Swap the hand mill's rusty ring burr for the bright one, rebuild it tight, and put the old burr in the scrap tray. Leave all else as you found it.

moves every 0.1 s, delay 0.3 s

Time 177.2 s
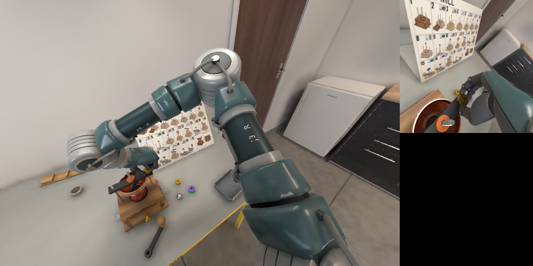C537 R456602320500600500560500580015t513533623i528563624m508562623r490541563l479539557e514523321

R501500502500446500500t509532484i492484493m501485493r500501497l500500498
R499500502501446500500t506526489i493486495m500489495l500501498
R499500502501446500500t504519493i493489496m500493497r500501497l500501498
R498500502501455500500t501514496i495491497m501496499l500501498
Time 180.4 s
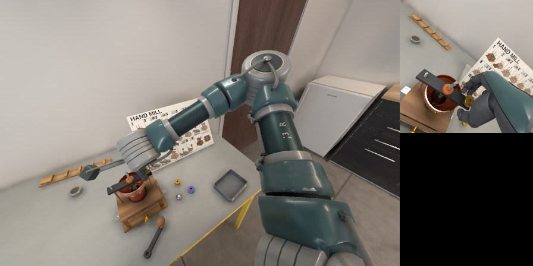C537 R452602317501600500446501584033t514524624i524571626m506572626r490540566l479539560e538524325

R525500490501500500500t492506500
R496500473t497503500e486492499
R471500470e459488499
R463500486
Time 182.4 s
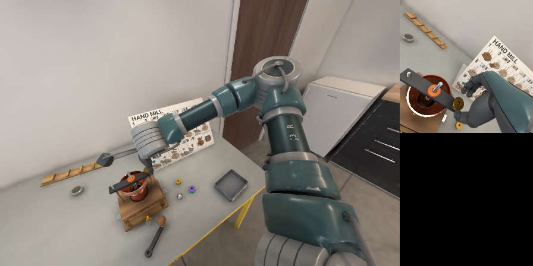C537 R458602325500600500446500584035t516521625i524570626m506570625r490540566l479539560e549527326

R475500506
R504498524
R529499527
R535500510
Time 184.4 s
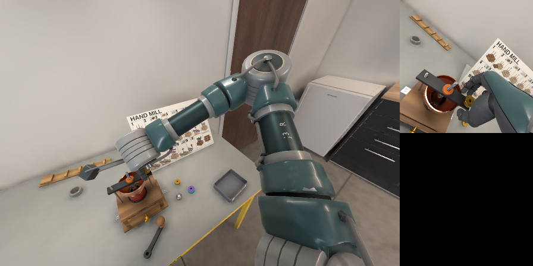C537 R452602317501600500445500584033t515524625i524571626m506572626r490540566l479539560e538524325

R525500491t492506499
R496500473e485493499
R470500470t500501500e458488500
R463500486t501500500
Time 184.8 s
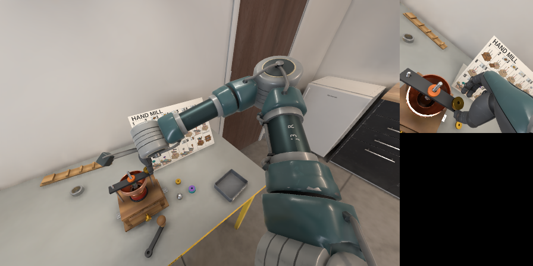C537 R458601325500600500446500584035t517521625i524570626m506570625r490540566l479539560e549527325

R474500506
R504498524
R529499527
R535499510
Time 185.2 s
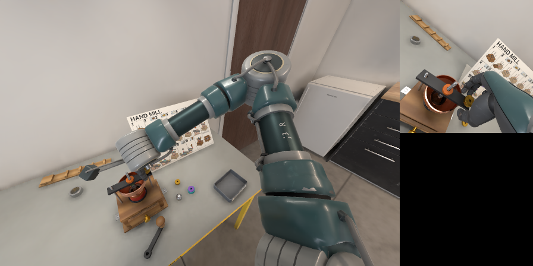C537 R452602317501600500445500584033t515524625i524571626m506572626r490540566l479539560e538524325

R527500492t492506499
R512500484
Rt500501500
R499500496
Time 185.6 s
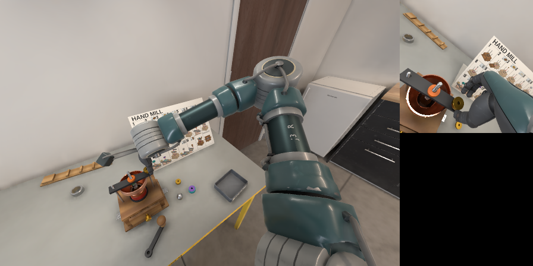C537 R458601325500600500446500584035t517521625i524570626m506570625r490540566l479539560e549527325

R500500498
hold
R492500493e489495499
R474500481
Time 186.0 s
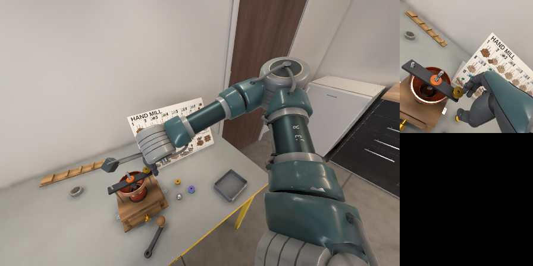C537 R461602321500600500446500584032t515524624i524571626m506570625r490540566l479539560e551527325

R464500481i500498499
R467500496i500494499
R488499516i500498500
R517499528
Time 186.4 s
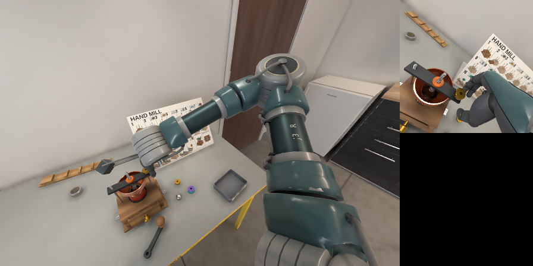C537 R457601319500600500446500584034t515524625i524575626m506570625r490540566l479539560e544525324

R534500520i500501500
R533500500
R512500482t493506499e505496497
R482499470t498501500e470489499
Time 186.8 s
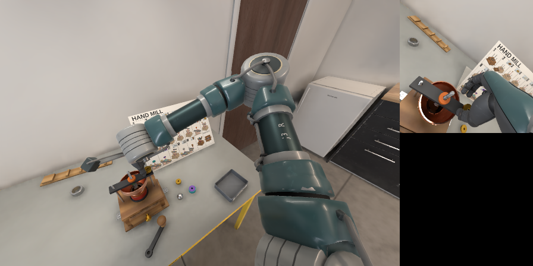C537 R453601323500600499445501584033t520522625i524570625m506570625r490540566l479539560e543526326

R465499477e456490500
R467500496t501500500i500495500
R488499516i500498500
R517499528
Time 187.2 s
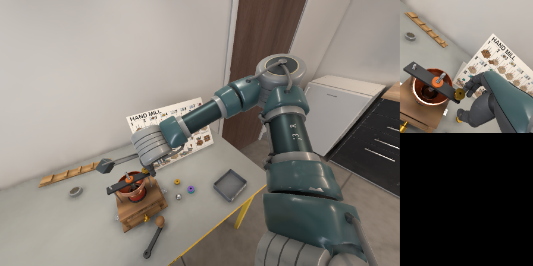C537 R457601319500600500446500584034t514523625i523575626m506570625r490540566l479539560e544525325

R534500520
R533500500
R511500481t495506499
R481499469t499502500e469489499
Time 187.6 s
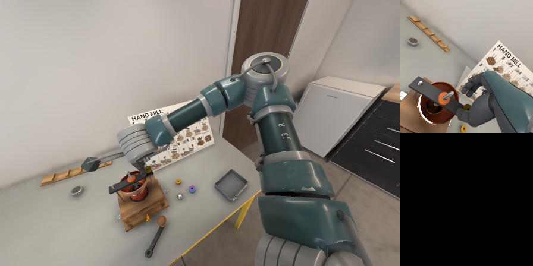C537 R453601323500600499445501584034t520521625i524570626m506570625r490540566l479539560e543526326

R465500477
R468500497t501500500
R490500517
R518499528
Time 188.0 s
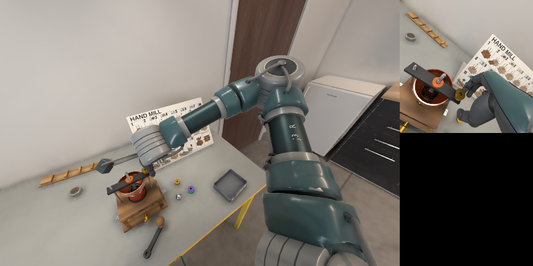C537 R457601319500600500446500584034t514524624i524575626m506570625r490540566l479539560e544525325

R534500520
R532499500t495503499
R510500480t497505499e504496498
R481500468t499501500e469489499
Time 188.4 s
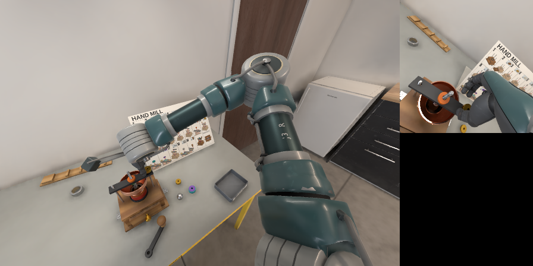C537 R451601322501600500445501584032t516524625i524570625m506570625r490540566l479539560e543526326

R471500477
R486501497
R504500512m500496499
R509499512
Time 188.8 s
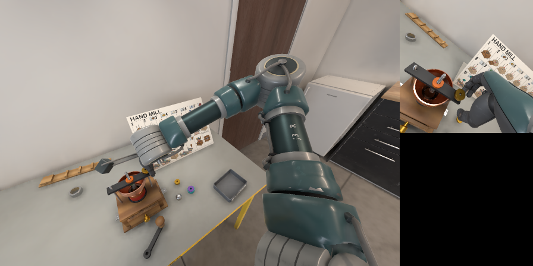C537 R457601319499600500446500584034t515524624i524575626m506571625r490540566l479539560e544525325

R503499504
hold
hold
hold
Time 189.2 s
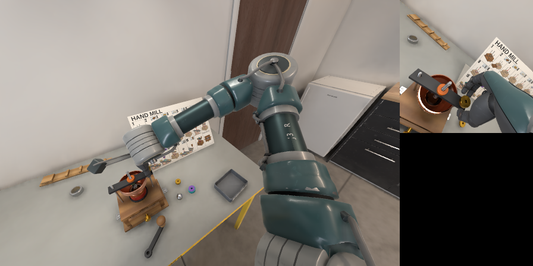C537 R455601320500600500445500584032t514523625i524570625m506570625r490540566l479539560e544525325

hold
hold
R500500499
hold
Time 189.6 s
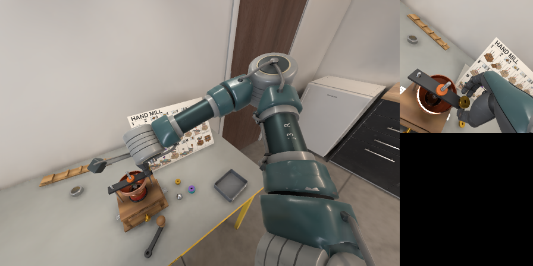C537 R455601321500600500445500584032t514523625i524570625m506570625r490540566l479539560e544525325

hold
Rt501505500i500495500m500495500
hold
Rt500505500i500495500m500495500
Rt500505500i500494500m500495500
Rt500502500i500499500m500499500
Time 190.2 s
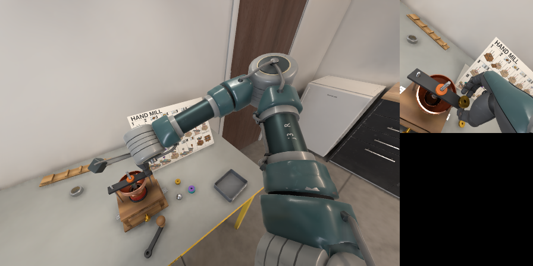C537 R455601321500600500445500584027t515526625i524568626m506568625r490540566l479539560e544525325

Rt501508498i499497499m500498499r500500499l500500499
Rt501514496i499495498m500495498r500500497l501500497
Rt501517494i499493497m500493496
R500499499t501516495m499493497r500500497l501501497
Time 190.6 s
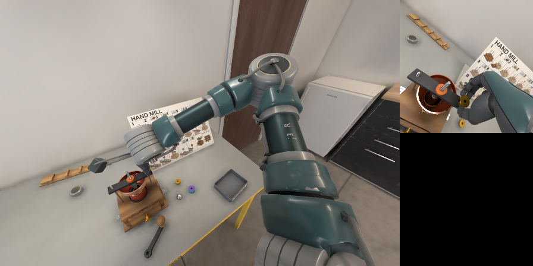C537 R455601321500600500445500584022t515528625i524564626m506564626r490540566l479539560e544525325

R500497499t501517495i499491498m499492497r500500497l501500497
R500496499500507500500l500500498
R500497499500520500500r500500497l500500498
R499498498500532500500r500500497l500500498
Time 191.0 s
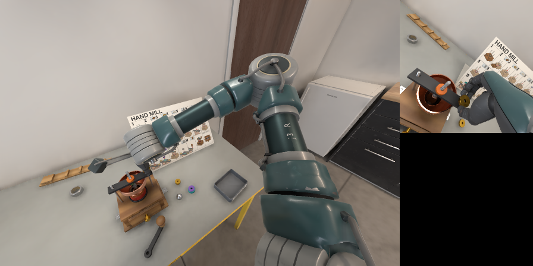C537 R455601321500600500445500584019t515530624i524564625m506563624r490540562l479539556e544525325

R499499498500537500500e462490496
R499499498500527500500i498491497r500501498l500501498
R500500499501506500500
R501500499501481500500
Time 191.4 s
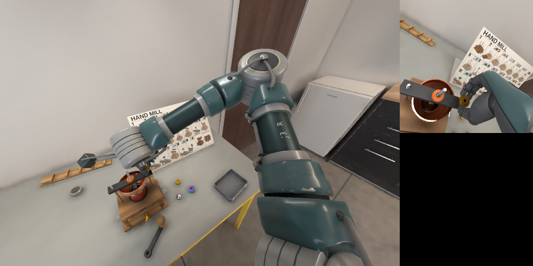C537 R455600321500600499474501596018t515530624i524564626m506563625r490540559l479539553e537523325

R501499499500459499500t502517495r499501499l500501499
R500499499500447499500
R500498499500444500500e555517501
R501495499501451500500r500501499l500501499e544509496
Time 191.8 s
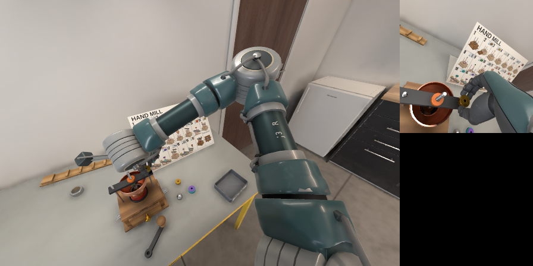C537 R456601321500600500472500596018t515530624i523563625m506563625r490541557l479540552e534523324

R503484501501471501500e530497492
R509478505500491501500
R522480513500505500500
R532493520500510500500
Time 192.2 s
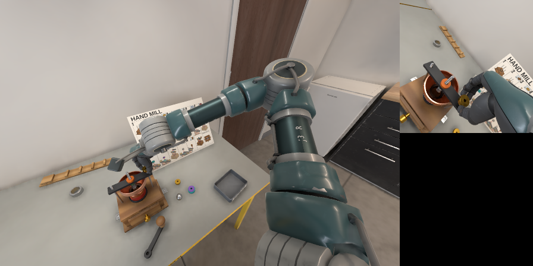C537 R455600321501600500420501560018t516530624i524564625m506563625r490542557l478541551e553528324

R534515522500511500500
R532534520500510500500
R530545519500510500500e525539501
R530546518500510500500e525540499
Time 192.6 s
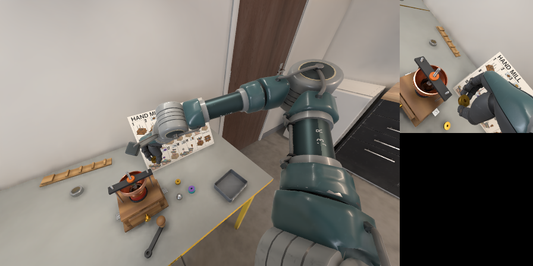C537 R465594327500600500420500560018t516530624i524564626m506563625r490542556l478542550e564528321

R530546519500509500500e524537496
R530544519500509500500t500516495i499490497r500501500e523534493
R530545519500510499500
R530544518501510499500
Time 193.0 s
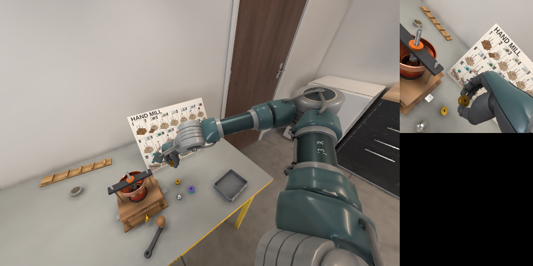C537 R478612335500600499429500571018t516530624i524564626m506563625r490542556l478542550e575541321

R527541517501509500500e516525492
R524537514500507500500t500513496i498492497m500495498e512522493
R518530510500505500500t500511497i498492498e506513496
R510522506501503500500
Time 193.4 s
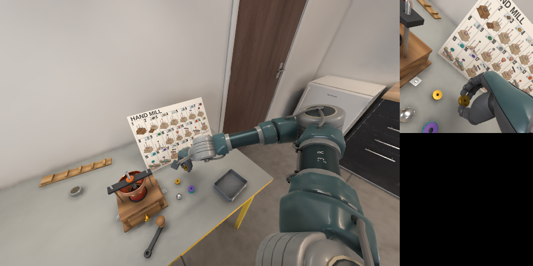C537 R490630343501600500439501580018t515530624i524564625m506563625r490543556l478542550e582552318

R505518503501502500500t501512497
R502514500
R500507499
hold
